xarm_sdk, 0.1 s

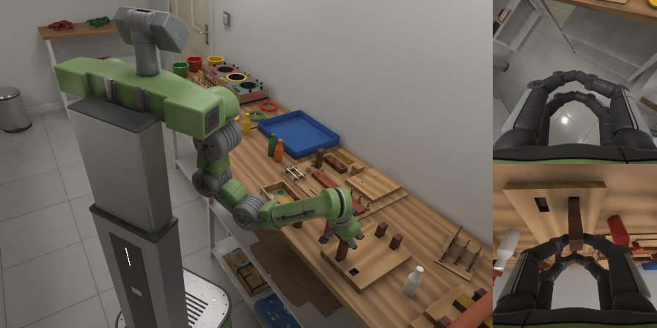R 167 -636 126, 47 -21 -86, 45 89 3, 12, tips 18 -12 145, 18 16 146, -18 4 145, -18 -4 145. L 459 418 184, 62 35 -70, 12 -93 -35, 0, tips 18 6 140, 18 -2 142, -18 -4 141, -18 4 141. Base. Camera -671 -682 961, 72 37 -59, 48 -88 4
right.set_servo_cartesian([167.4, -636.0, 125.7, 177.9, 30.8, 151.9])
right.set_gripper_position(82)
right.move_thumb(18.1, -12.2, 144.9)
right.move_index(18.4, 16.0, 146.0)
right.move_middle(-18.4, 4.3, 144.7)
right.move_ring(-18.4, -4.1, 144.8)
left.set_servo_cartesian([459.4, 417.9, 183.7, -153.4, -38.0, -9.7])
left.set_gripper_position(0)
left.move_thumb(18.4, 6.1, 140.1)
left.move_index(18.4, -2.3, 141.9)
left.move_middle(-18.4, -4.1, 140.7)
left.move_ring(-18.4, 4.5, 140.8)
base.move(0.0, 0.0, 0.0)

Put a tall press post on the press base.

right.set_servo_cartesian([167.0, -635.4, 116.1, 178.0, 30.8, 151.8])
right.set_gripper_position(0)
right.move_thumb(19.0, 27.9, 115.8)
right.move_index(19.4, -39.9, 91.1)
right.move_middle(-18.4, -44.6, 92.0)
right.move_ring(-18.4, 44.9, 91.8)
left.set_servo_cartesian([459.6, 418.1, 183.6, -153.5, -38.0, -9.6])
left.move_thumb(18.4, -12.3, 127.2)
left.move_index(18.4, 26.8, 117.9)
left.move_middle(-18.4, 25.3, 117.7)
left.move_ring(-18.4, -25.0, 117.9)
base.move(0.1, 0.0, 0.0)
